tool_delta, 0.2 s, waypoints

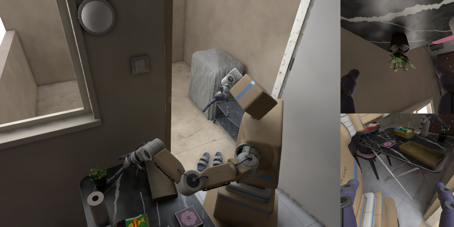R 282 845 1134, -39 47 -79, -87 10 49, 126, tips 0 -74 146, 0 74 147. L -266 927 768, -74 66 11, -15 0 -99, 126, tips 0 75 146, 0 -74 147. Camera 1742, 1 60 80, 100 -1 0

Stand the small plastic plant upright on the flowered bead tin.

R492502505500499500500 L505500504
